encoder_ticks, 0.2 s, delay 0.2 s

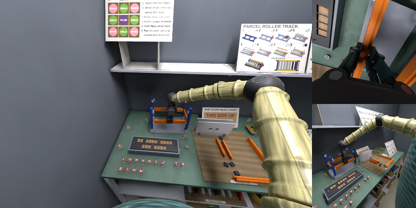R joints 107 21 52 87 110 60 -39, 816 -47 150, -1 1 -100, 100 8 0, 22. Torso joints 790. Base. Camera 138 8 805, 81 8 -58, 10 -100 0
3263,2283,2638,3041,3303,2731,1607,22,790,0,0,2048

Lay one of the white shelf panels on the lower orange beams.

3263,2284,2639,3041,3303,2732,1606,36,790,0,0,2048
